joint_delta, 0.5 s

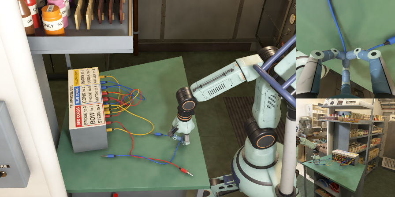R joints -5 -12 120 -4 60 80, 330 20 19, -1 -3 -100, 29 -96 3, 0, tips 0 -7 133, 7 5 133, -6 5 133. Torso joints 82. Base. Camera 534 1001 1112, -4 -76 -65, -100 4 2

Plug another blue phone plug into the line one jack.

R490511517497473549500t500510493i487491489m513491489 B500500500
